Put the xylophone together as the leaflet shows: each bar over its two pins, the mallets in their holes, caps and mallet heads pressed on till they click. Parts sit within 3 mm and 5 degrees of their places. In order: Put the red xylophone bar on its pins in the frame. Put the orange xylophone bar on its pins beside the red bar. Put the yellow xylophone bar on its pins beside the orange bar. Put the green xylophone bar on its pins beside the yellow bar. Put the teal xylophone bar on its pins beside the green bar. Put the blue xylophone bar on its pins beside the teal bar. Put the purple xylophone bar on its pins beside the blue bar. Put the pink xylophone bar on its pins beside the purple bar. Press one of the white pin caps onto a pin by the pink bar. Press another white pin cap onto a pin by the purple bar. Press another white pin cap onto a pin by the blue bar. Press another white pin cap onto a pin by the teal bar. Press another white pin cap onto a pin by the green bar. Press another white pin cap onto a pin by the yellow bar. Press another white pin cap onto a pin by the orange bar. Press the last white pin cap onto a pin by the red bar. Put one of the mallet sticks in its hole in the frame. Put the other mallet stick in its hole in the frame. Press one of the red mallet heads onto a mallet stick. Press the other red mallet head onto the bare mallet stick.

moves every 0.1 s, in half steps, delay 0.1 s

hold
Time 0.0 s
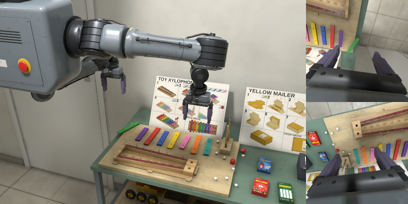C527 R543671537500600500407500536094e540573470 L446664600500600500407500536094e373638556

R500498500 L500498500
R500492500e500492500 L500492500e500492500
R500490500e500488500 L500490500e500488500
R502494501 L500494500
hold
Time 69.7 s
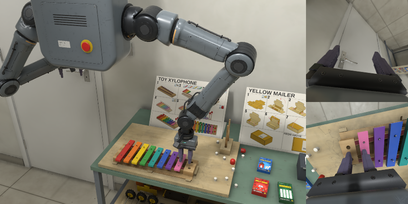C527 R533719528501600500406501535031e573588501 L380662653488588546403500476094e332633561

R589506447
R587508449500502500500
R576510455
R561512463
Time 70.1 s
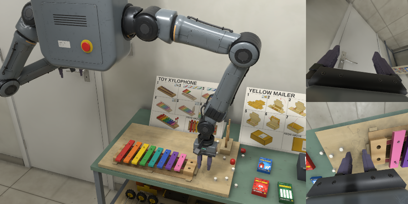C527 R552720516500600500407500536031e574580498 L380662653488588546403500476094e332633561

R538514475
R519514487
R507510498
hold
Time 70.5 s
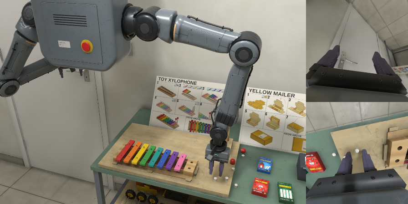C527 R562723511500600500407500536031e574580497 L380662653488588546403500476094e332632561

R500500500500500500500
hold
R500504500
R502518501
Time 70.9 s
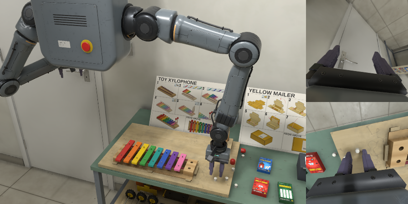C527 R562724511500600500407500536031e574580497 L380662653488588546403500476094e332632561

R500532503
R497536503
R499530502
R500518500
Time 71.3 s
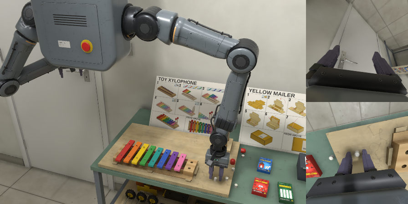C527 R562730511500600500407500536031e573586498 L380661653488588546403500476094e332632561

hold
hold
R501498498500500500469
hold
R500500500
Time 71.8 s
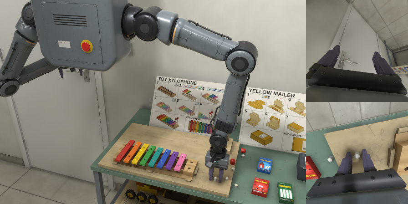C527 R562732511500600500407500536031e572588499 L380662653488588546403500476094e332632561

hold
hold
hold
hold
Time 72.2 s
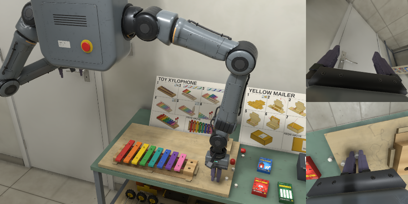C527 R562732511500600500407500536013e572588499 L380662653488588546403500476094e332632561

hold
R500484500
R496468505
R476454521
R452448543
